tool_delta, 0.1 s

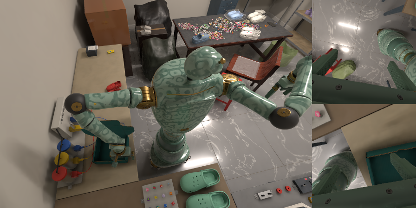R -197 961 235, 1 99 -13, -100 0 -6, 110. L 692 637 507, 0 100 0, -98 0 -21, 110. Base. Camera 1943, 1 82 57, 100 -1 0

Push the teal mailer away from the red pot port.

done
